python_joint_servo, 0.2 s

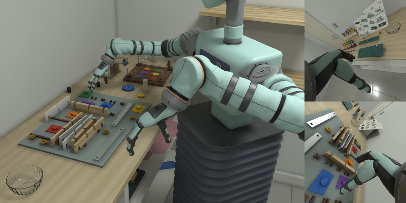R joints -13 64 22 109 94 -74 -7, 384 -493 141, 10 -18 -98, 88 47 1, 81, tips 13 -10 103, 18 89 104, 3 90 105. L joints 70 88 -42 113 108 -93 73, 484 315 361, 0 -1 -100, -100 0 0, 81, tips 13 10 103, 18 -89 104, 3 -90 105. Torso joints 294. Base. Camera 753 897 828, -37 -80 -48, -91 42 2
right.servo_j([-0.220, 1.117, 0.383, 1.911, 1.647, -1.290, -0.123])
right.gripper.move(0.081)
right.move_thumb(0.013, -0.010, 0.103)
right.move_index(0.018, 0.089, 0.104)
right.move_middle(0.003, 0.090, 0.105)
left.servo_j([1.227, 1.533, -0.728, 1.977, 1.887, -1.631, 1.282])
left.gripper.move(0.081)
left.move_thumb(0.013, 0.010, 0.103)
left.move_index(0.018, -0.089, 0.104)
left.move_middle(0.003, -0.090, 0.105)
torso.move(0.294)
base.move(0.000, 0.000, 0.000)

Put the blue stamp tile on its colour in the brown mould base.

right.servo_j([-0.301, 1.148, 0.459, 1.880, 1.761, -1.311, 0.008])
left.servo_j([1.228, 1.532, -0.729, 1.975, 1.887, -1.632, 1.282])
